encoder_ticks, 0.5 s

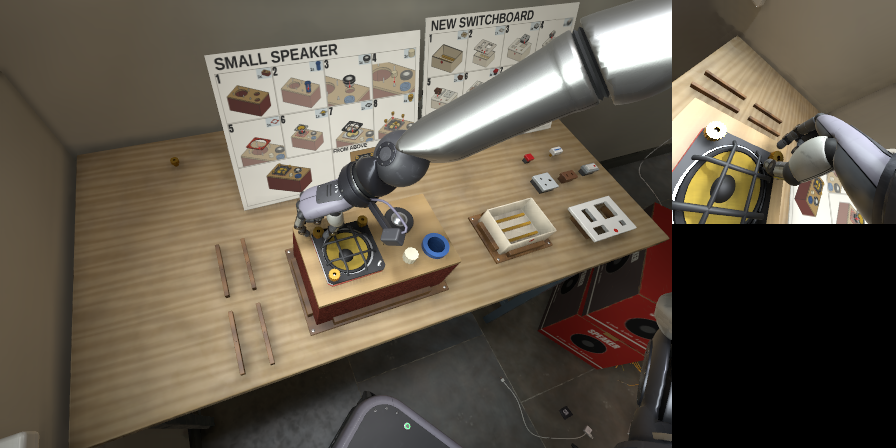R joints 147 34 2 115 13 -6 -69, 485 -187 143, 0 0 -100, 84 55 0, 11, tips 14 23 104, 13 56 105, 6 37 58, -8 34 52. Torso joints 803. Base. Camera 338 49 630, 23 -47 -85, -82 -56 9
3718,2433,2074,3360,2193,1985,1259,11,14,23,104,13,56,105,6,37,58,-8,34,52,803,0,0,2048

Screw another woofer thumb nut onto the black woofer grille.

3481,2480,2293,2992,1967,1334,782,11,13,23,104,13,56,105,6,36,60,-8,34,53,803,0,0,2048
